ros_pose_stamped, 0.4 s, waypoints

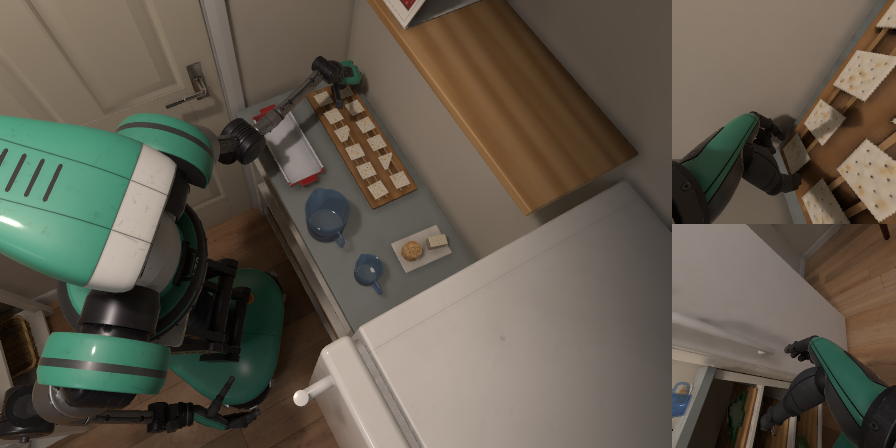R 186 -235 766, 68 73 -11, 66 -67 -36, 96, tips 15 -12 123, 21 106 124, 4 106 125, -13 107 122, -28 104 102. L 370 755 884, -18 33 -93, -89 -46 1, 38, tips 15 -10 124, 16 -83 125, 6 -44 74, -10 -40 67, -21 -39 59. Base. Camera 348 -225 2089, 3 37 -93, 99 9 7
right_pose: {position: {x: 0.1859, y: -0.2350, z: 0.7665}, orientation: {x: -0.726, y: -0.168, z: -0.553, w: 0.373}}
right_gripper: {position: 0.0960}
right_thumb: {thumb_x: 0.0150, thumb_y: -0.0121, thumb_z: 0.1231}
right_index: {index_x: 0.0211, index_y: 0.1057, index_z: 0.1242}
right_middle: {middle_x: 0.0040, middle_y: 0.1063, middle_z: 0.1253}
right_ring: {ring_x: -0.0125, ring_y: 0.1067, ring_z: 0.1216}
right_little: {little_x: -0.0281, little_y: 0.1044, little_z: 0.1022}
left_pose: {position: {x: 0.3703, y: 0.7553, z: 0.8838}, orientation: {x: -0.838, y: 0.512, z: 0.165, w: 0.094}}
left_gripper: {position: 0.0383}
left_thumb: {thumb_x: 0.0153, thumb_y: -0.0101, thumb_z: 0.1244}
left_index: {index_x: 0.0156, index_y: -0.0830, index_z: 0.1253}
left_middle: {middle_x: 0.0059, middle_y: -0.0438, middle_z: 0.0743}
left_ring: {ring_x: -0.0098, ring_y: -0.0402, ring_z: 0.0666}
left_little: {little_x: -0.0209, little_y: -0.0390, little_z: 0.0592}
base: {forward: 0.0000, left: 0.0000, turn_left: 0.000}

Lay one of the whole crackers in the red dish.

right_pose: {position: {x: 0.1860, y: -0.2349, z: 0.7665}, orientation: {x: -0.726, y: -0.168, z: -0.553, w: 0.372}}
left_pose: {position: {x: 0.3715, y: 0.7547, z: 0.8686}, orientation: {x: -0.838, y: 0.512, z: 0.164, w: 0.094}}
left_gripper: {position: 0.0306}
left_thumb: {thumb_x: 0.0153, thumb_y: -0.0151, thumb_z: 0.1244}
left_index: {index_x: 0.0156, index_y: -0.0780, index_z: 0.1253}
left_middle: {middle_x: 0.0059, middle_y: -0.0438, middle_z: 0.0737}
left_ring: {ring_x: -0.0099, ring_y: -0.0403, ring_z: 0.0668}
left_little: {little_x: -0.0206, little_y: -0.0390, little_z: 0.0591}
base: {forward: 0.0001, left: 0.0000, turn_left: 0.000}
